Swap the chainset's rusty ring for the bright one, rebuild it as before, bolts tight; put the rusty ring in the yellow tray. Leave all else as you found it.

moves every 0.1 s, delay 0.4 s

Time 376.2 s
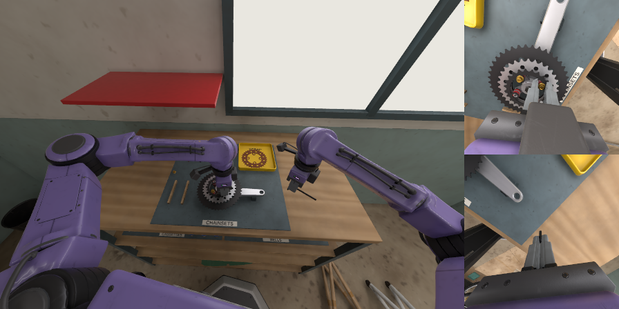C547 R554626324500600500564500577004e614589269 L492635326500600500534500406015e410569312 E513546

L500499500500427500500
L500499500500427500500e505480496
L500499500500427500500
L500500500500432500500e507481496
L500500500500453500500
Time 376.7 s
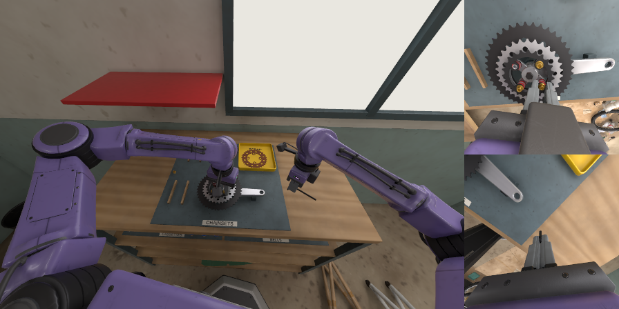C547 R554626324500600500564500577004e614589268 L492636326500600500598500479015e411562311 E513546

L500500499500476500485
L500500499500494500500
L500500499500504500500
L500500499500526500500e495509502
L500500499500548500500
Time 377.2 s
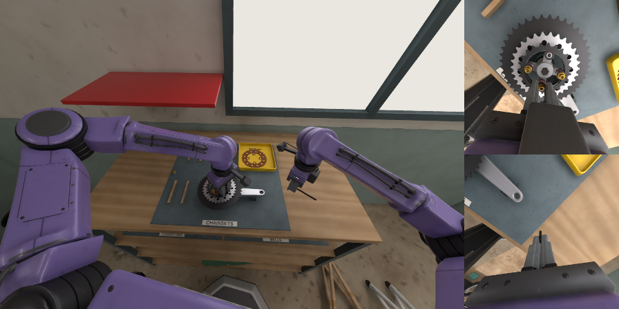C547 R554626324500600500564500577004e614589269 L492635327500600500565500576015e414553309 E513546

L499500499500565500500e492520504
L499500500500571500500e493524505
L499500500500573500500
L499500500500573500500e496522504
L499501500500573500500
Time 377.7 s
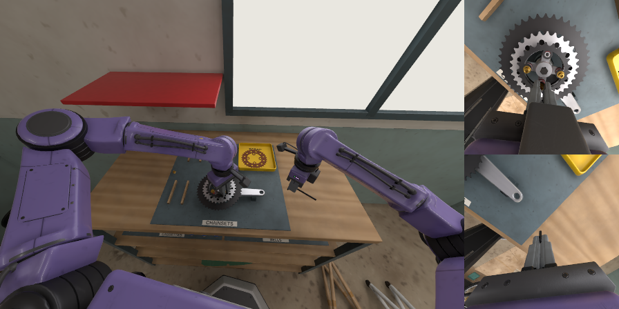C547 R554626324500600500564500577004e614589268 L492635326500600500581500558009e413555310 E513546

L499501500500573500500e497521503
L500501500500573500500
L500501500500573500500e496521502
L500501500500573500500
L500501500500573500500e496520501
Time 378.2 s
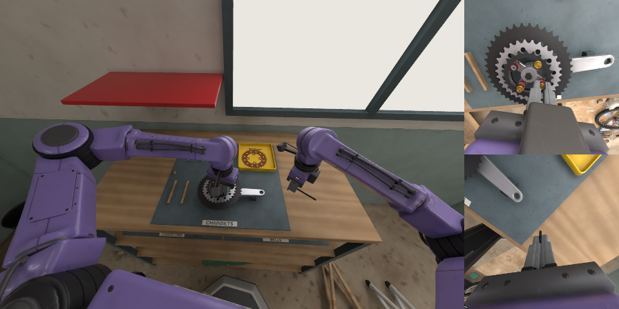C547 R554626324500600500564500577004e614589269 L492635326500600500583499444009e410566312 E513546

L500501500500573500500
L500501500500573499500e499521501
L500501499500573499500
L500501499500573499500e500520500
L500501499501574500500
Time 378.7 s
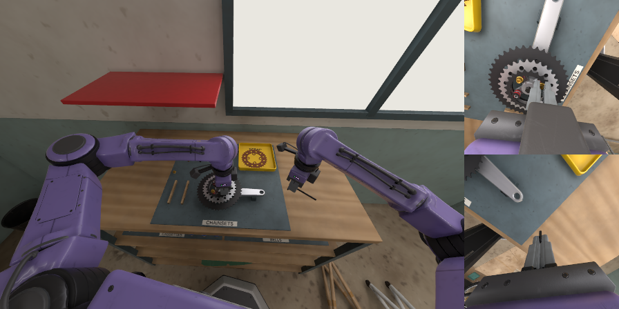C547 R554626324500600500564500577004e614589268 L492635326500600500485500401009e409574312 E513546

L500501499500574500500e502521500
L500501499500573500500
L499501499500573500500e501520499
L499501499501573499500
L499501500500573500500e500520498
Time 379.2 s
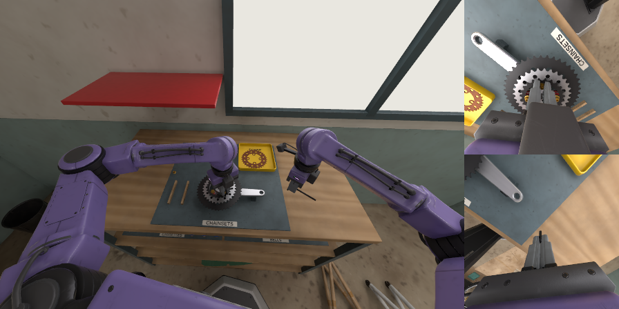C547 R554626324500600500564500577004e614589268 L492635326500600500404500471009e409583312 E513546

L499501500500573500500
L500501500500573500500e504521498
L500501500500573500500
L500501500500569500500e504521497
L500501500500549500500
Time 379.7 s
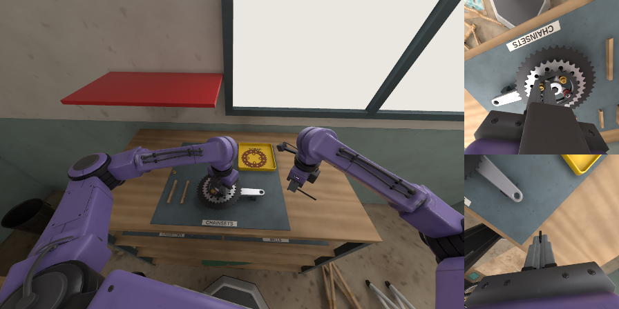C547 R554626324500600500564500577004e614589269 L492635326500600500432500574009e410591312 E513546

hold
hold
hold
hold
L501501499500500500510
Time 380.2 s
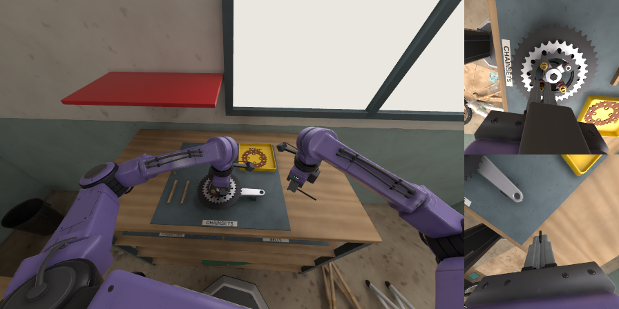C547 R554626324500600500564500577004e614589269 L492636327500600500522500598009e411598311 E513546

L501501499500500500507
hold
L500500500
L500497501500497500500
L499492501500494500500
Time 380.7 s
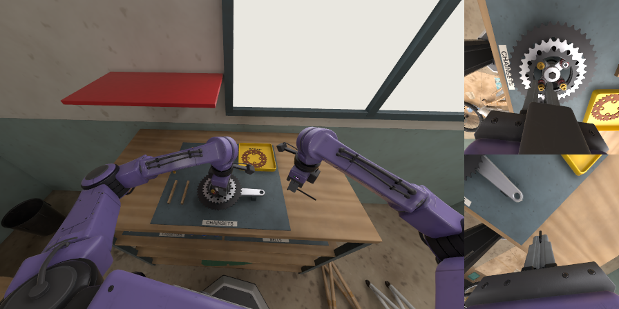C547 R554626324500600500564500577004e614589269 L492636326500600500525500597018e411598311 E513546

L495489503500481500500
L488489506500462500500e487484498
L481492511500446500500e482482495
L475495514500438500500e476483491
L469498518500436500505e474483488
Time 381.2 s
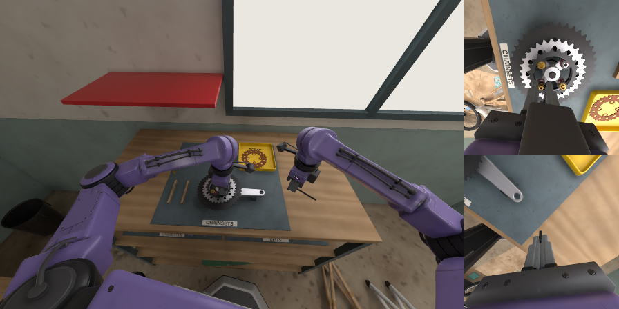C547 R554626324500600500564500577004e614589268 L491634327500600500516500599015e410596311 E513546

L464499520500435500500e472485485
L460500522500435500500e472486483
L457502524500436500500e474488482
L455505525500436500500e474491480
L454508526500436500500e476494480
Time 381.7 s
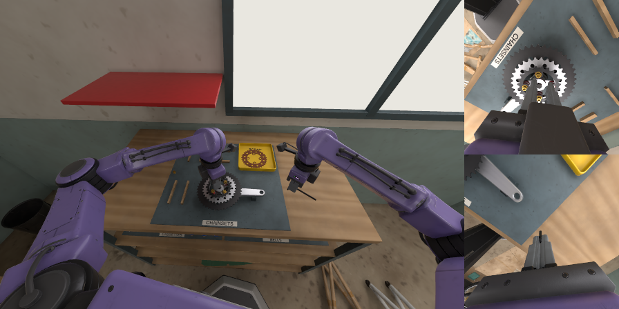C547 R554626324500600500564500577004e614589268 L480632333500600500432500573020e401588307 E513546

L454511527500436500500e479496481
L454512527499436500500e484498484
L455512526500436501500
L456513525500436501500
L458514523500436501500
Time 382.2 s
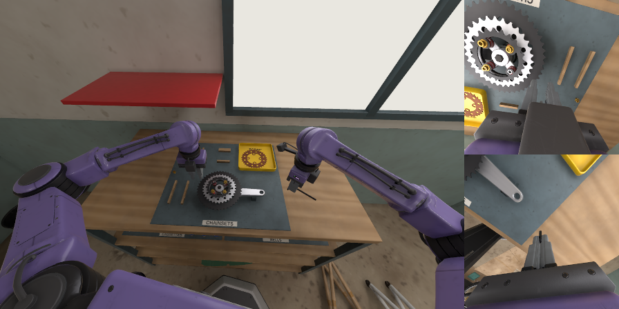C547 R554626324500600500564500577004e614589269 L460634345501600500402501482020e390584299 E513546

L461514522500436500500e493500492
L466514519500436500500e495502494
L472514516500437500500
L478514512500443501500
L485513508500453501500
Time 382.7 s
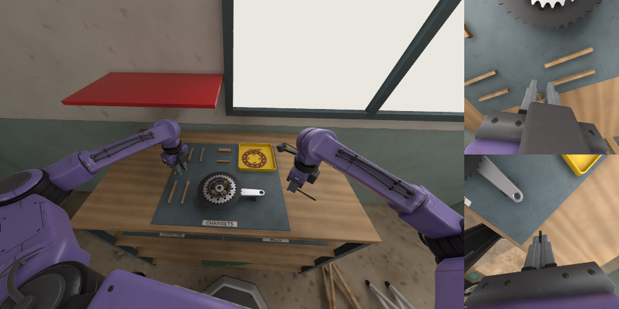C547 R554627324500600500564500577004e614589268 L441640356501600500462500408020e385583293 E513546

L492510504500468501500
L497506502500483500500
hold
L500500500
hold
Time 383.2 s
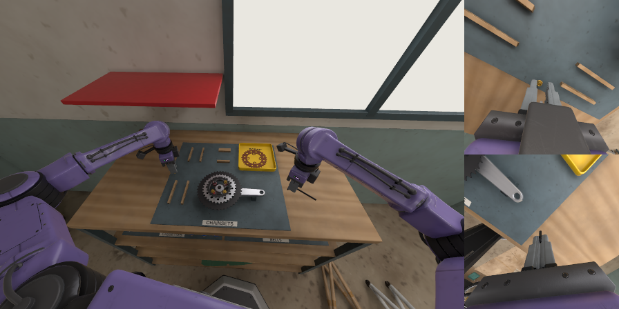C547 R554626324500600500564500577004e614589268 L432646361500600499537499407020e384583292 E513546

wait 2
L500505500
L500510500
L500510500
L500506500
L500503500
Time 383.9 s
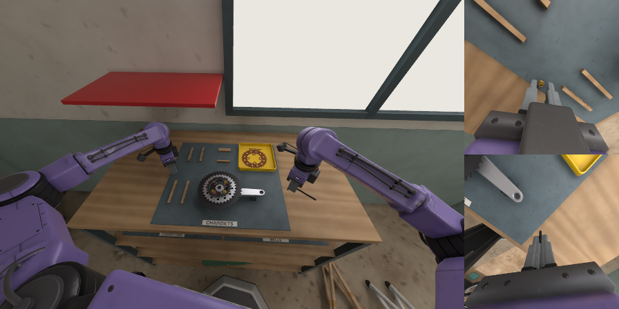C547 R554626324500600500564500577004e614589269 L431647361501600499545499411020e384583292 E513546

hold
hold
L500500500500500500479
hold
hold
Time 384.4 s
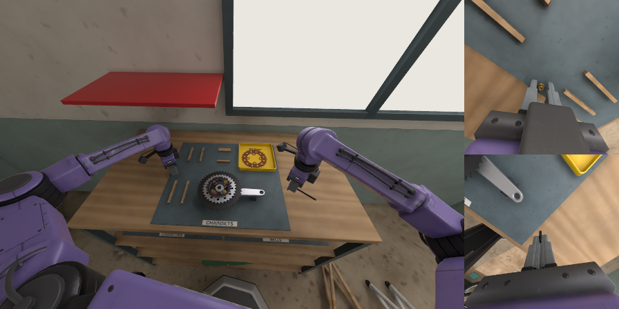C547 R554626324500600500564500577004e614589269 L431650361500600499545499411020e384584293 E513546

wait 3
L500495500
L500490500
L501484499500496500500
L504481498500490500500
L516478492500472500500e501497501
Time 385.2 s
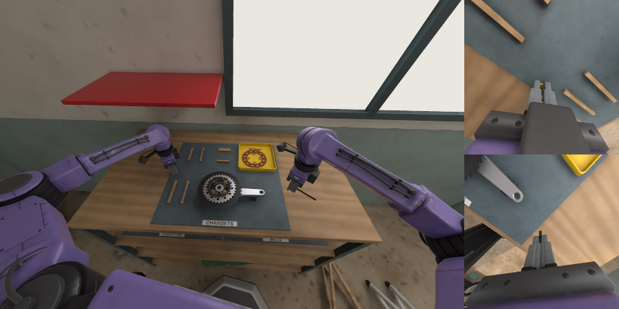C547 R554626324500600500564500577004e614589269 L431650361501600499545499411009e384584293 E513546

L529475487500455501500
L542474481500445500500
L549474478500444500500
L554478475499445500500
L556481474499447500500e519487519
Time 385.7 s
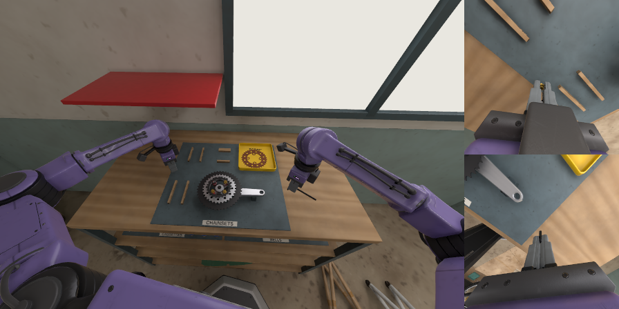C547 R554626324500600500564500577004e614589269 L434642360501600500563499422009e384582293 E513546

L557484474499447500500e523487521
L556486474500447499500e524486520
L553490475500446499500e526482519
L547495477500447499500e526482517
L537501482500451500500e523485514
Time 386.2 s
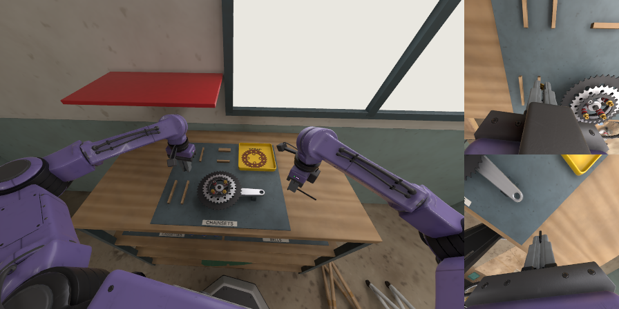C547 R554626324500600500564500577004e614589269 L457632349500600500600500495009e391575300 E513546

L527505488500457500500e517490510
L516510493500470499500
L508512496500482499500
L502509498
L500505499500497500500
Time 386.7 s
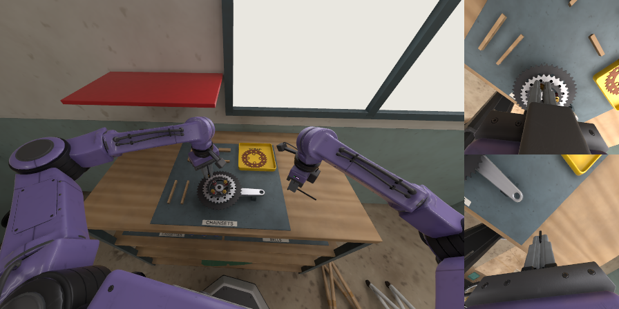C547 R554626324500600500564500577004e614589269 L477629340500600500578500563009e400569307 E513546

L500501500
hold
hold
hold
hold
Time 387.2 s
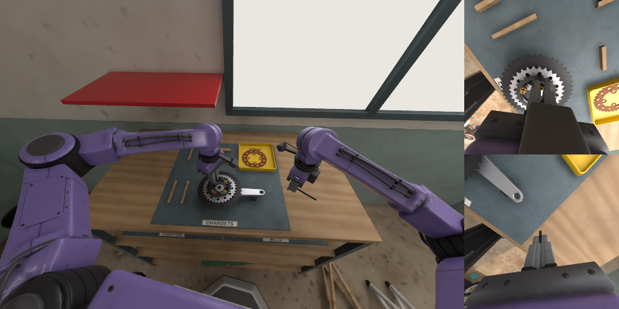C547 R554626324500600500564500577004e614589269 L481633338500600500557500582009e403568308 E513546

L500500500
L500501501
L500503501
L500504500
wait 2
L500500500
hold
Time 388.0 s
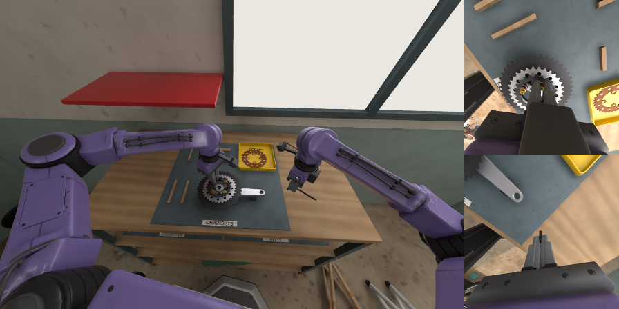C547 R554626324500600500564500577004e614589269 L481634339500600500557500582009e403569308 E513546

hold
L500501500
L500502500500504500500
L500502500500525500500e500507501
L500500500500549500500
L500500501500565500500e498515501
L500500500501571500500
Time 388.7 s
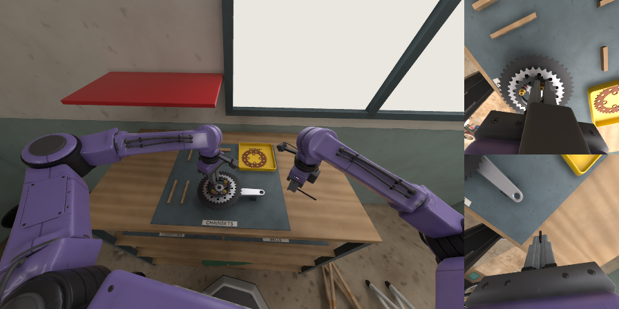C547 R554626324500600500564500577004e614589269 L481634338500600500558500582009e403569308 E513546

L500500500501572500500e499517501
L500500500500573500500
L500500500500573500500e500516501
L500500500500573500500
Re500501500 L500500500500572500500e500516500
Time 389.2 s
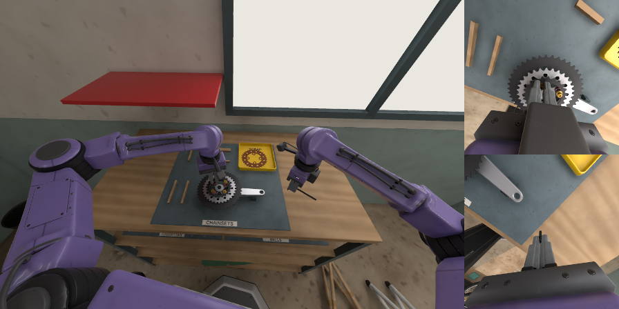C547 R554626324500600500564500577004e614589269 L481635338500600500600500504008e403574309 E513546

L500500500500572500500
L500500500500572500500e501518500
L500500500501573500500
L500500500501573500500e500516499
L499500500500573500500
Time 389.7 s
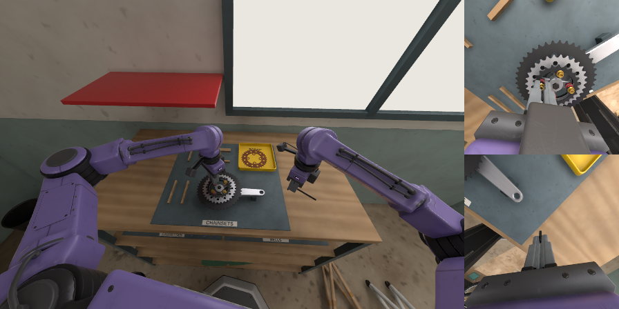C547 R554626324500600500564500577004e614589269 L481635338500600500547500412008e403581309 E513546

L499500500500572500500e502517499
L499500500500572500500
L499500500501573500500e501517498
L499500500501573500500
L499500500500573500500e503518498
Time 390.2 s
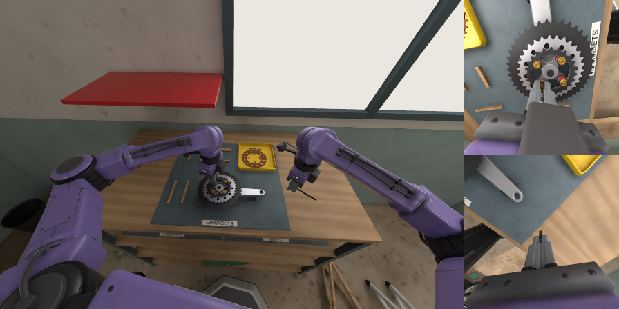C547 R554626324500600500564500577004e614589269 L481635338500600500441500419008e403588309 E513546

L499500500500572500500
L499500500500572500500e505519498
L499500500500573500500
L499500500500573500500
L499500501500573500500
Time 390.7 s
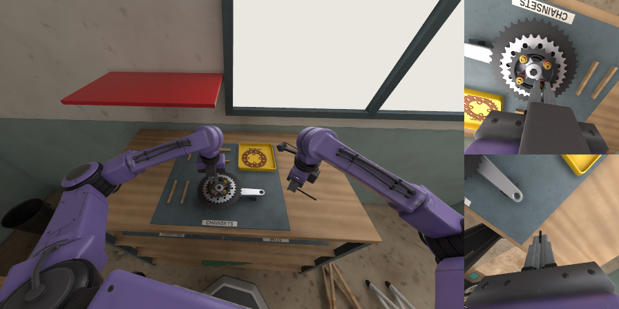C547 R554626324500600500564500577004e614589268 L481635338500600500402500518008e404595308 E513546

L499500501500573500500
L500500501500568500500
L500500501500547500500
L500500501500524500500
hold
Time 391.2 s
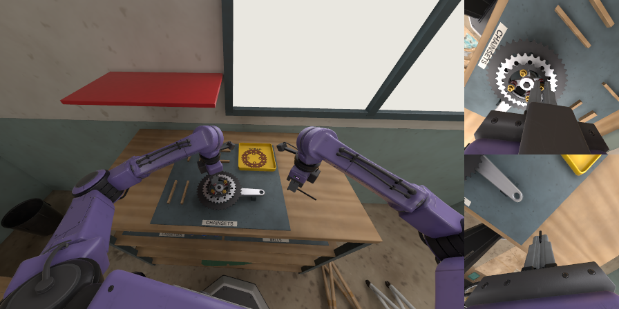C547 R554626324500600500564500577004e614589269 L481635338500600500475500597008e406602307 E513546

hold
hold
L500500500500475500510e497496500
L500500500500450500507
L500500500500432500500e495483503
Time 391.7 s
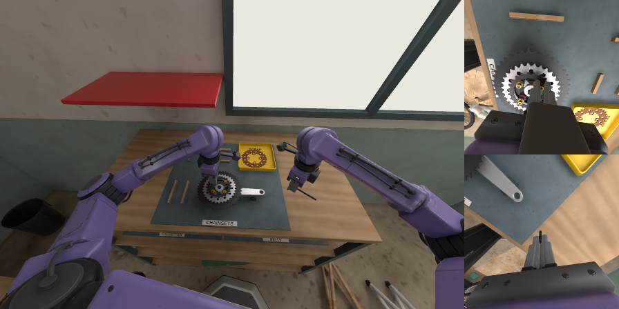C547 R554626324500600500564500577004e614589269 L481635338500600500517500599008e407604307 E513546

L500499500500428500500
L500499499500427500500e494482502
L500499499500427500500
L500500500500427500500e494483501
L500500500500427500500
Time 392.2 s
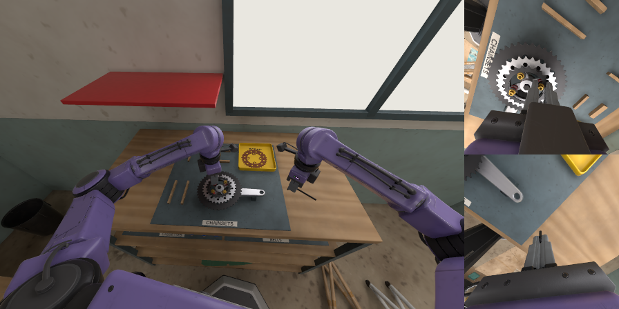C547 R554626324500600500564500577004e614589268 L481635338500600500449500586015e406599308 E513546

L500500500500427500500e497486501
L500500500500427500500
L500500500500428500500e498485501
L500499500500428500500e499486501
L500499500500428500500
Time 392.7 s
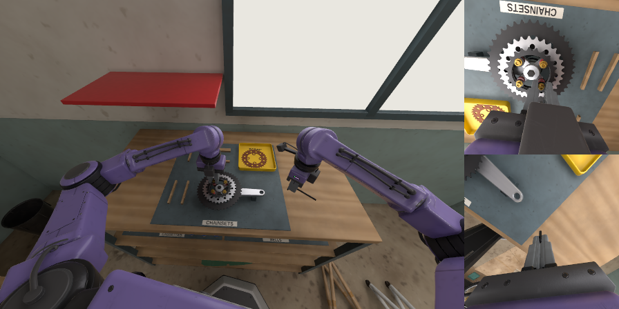C547 R554626324500600500564500577004e614589268 L481635338500600500400500491015e403591309 E513546

L500500500500427500500e500486501
L500500500500427500500
L500500499500427500500e498485500
L500499500500427500500e501487500
L500500500500427500500
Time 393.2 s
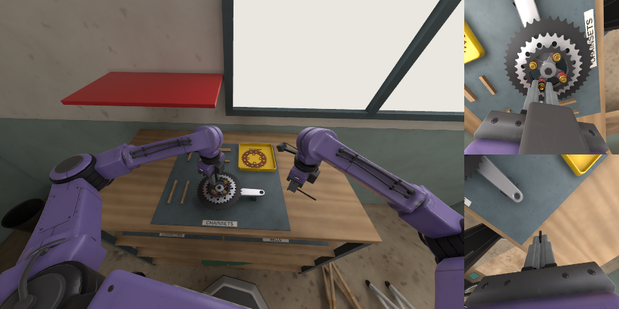C547 R554626324500600500564500577004e614589268 L481635338500600500465500406015e403584309 E513546

L500500500500428500500e501485500
L500500500500428500500e501486500
L500499500500428500500
L500499500500427500500e502486500
L500500499500427500500
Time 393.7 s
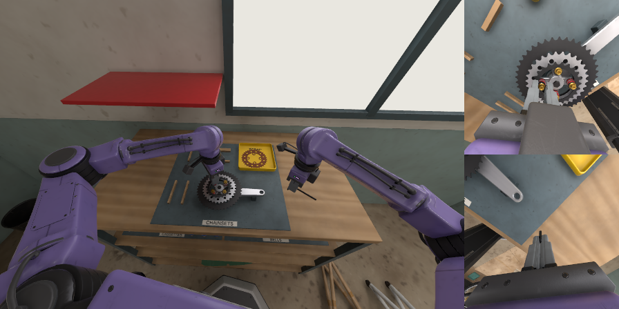C547 R554626324500600500564500577004e614589269 L481635338500600500569500428015e403577309 E513546

L500500499500427499500e502486499
L500499500500427499500
L500500500500432499500e501486498
L500500500500452500500
L500500500500476500485
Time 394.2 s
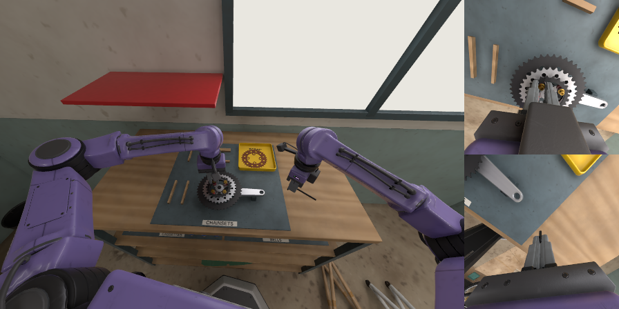C547 R554626324500600500564500577004e614589269 L481635338500600500595500531015e403571309 E513546

L500499500500494500500
L500499500500505500500
L500499500500526500500e499508501
L500499500500548500500
L500500500500564500500e497515501
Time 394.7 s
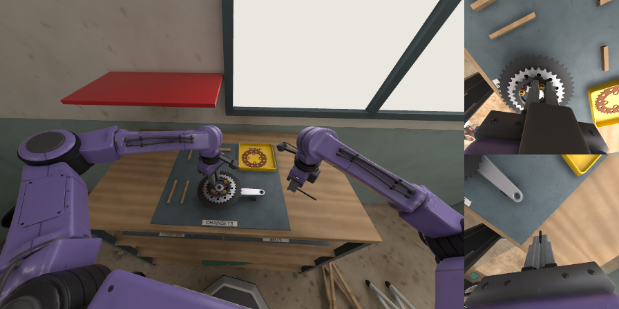C547 R554626324500600500564500577004e614589269 L481635338500600500557500582009e404566308 E513546

L500500500500570500500e497517501
L500500500500572500500
L500500500500573500500e499515501
L500500500500573500500
L500500500500573500500e500516501
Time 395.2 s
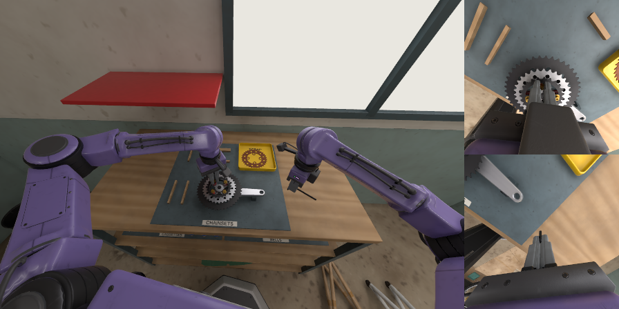C547 R554626324500600500564500577004e614589269 L481635338500600500596500526009e403571309 E513546

L499500500500573500500
L499500500500573500500e498516500
L499500500500572500500
L499500500500572500500e501516500
L499500500500572500500
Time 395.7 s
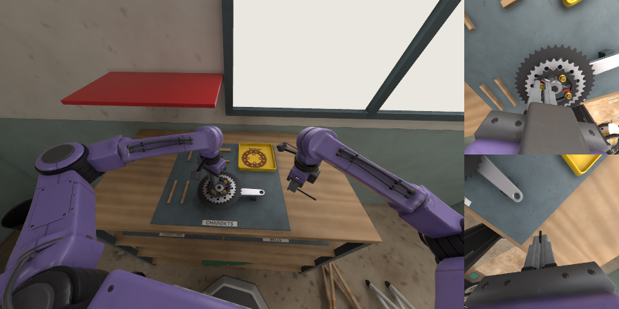C547 R554626324500600500564500577004e614589268 L481635338500600500565500424009e403578309 E513546

L499500500500573500500e500518499
L499500500500573500500
L499500500500573500500e501517499
L500500500500573500500
L500500500500573500500e502517499
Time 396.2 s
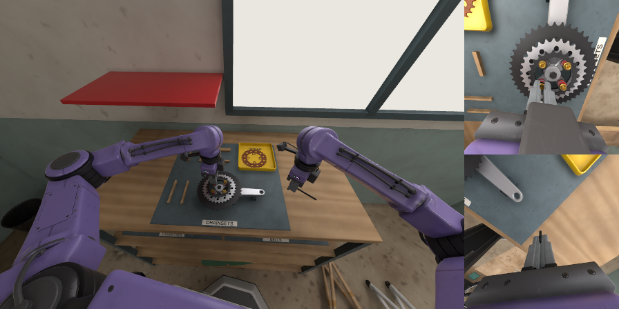C547 R554626324500600500564500577004e614589269 L481635338500600500460500408009e403584309 E513546

L500500500500572499500
L500500500500572499500e503518498
L500500500500572499500
L500500500500573500500e503520497
L500500500500573500500
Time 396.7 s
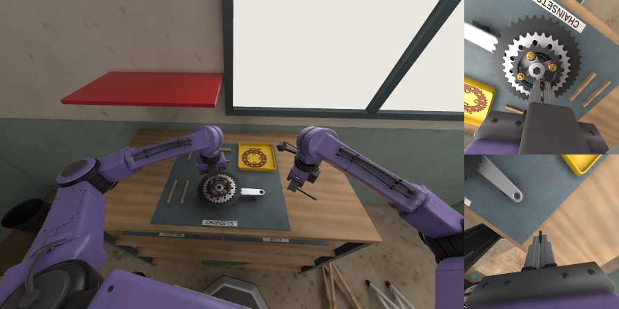C547 R554626324500600500564500577004e614589269 L481635338500600500400500497009e404591309 E513546

L500500500500573499500e505520497
L500500500500573499500
L500500500500568499500e506520496
L500500500500548500500
hold
